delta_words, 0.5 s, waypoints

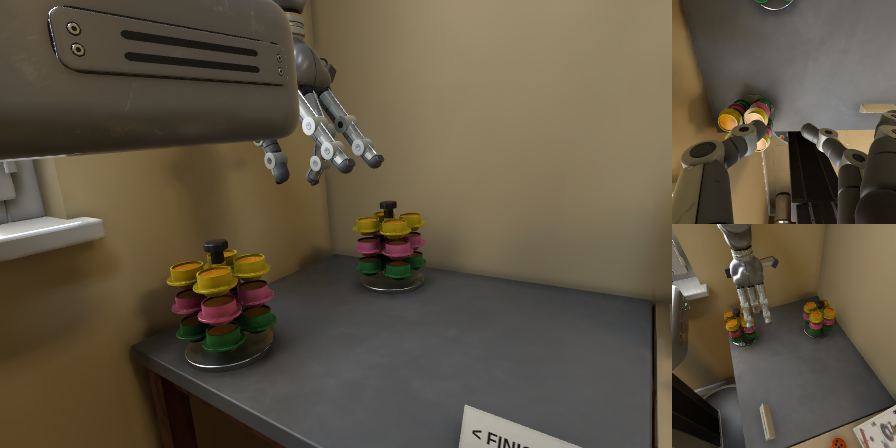R -62 42 592, 0 100 0, 75 0 -67, 45, tips 0 -35 176, 30 121 160, 0 33 178, -30 122 160. Camera 324, -2 22 98, 100 8 0

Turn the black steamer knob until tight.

R right 115 up 23 near 9 ccw 11 open 1t500499500i500505496m500500500r500504496
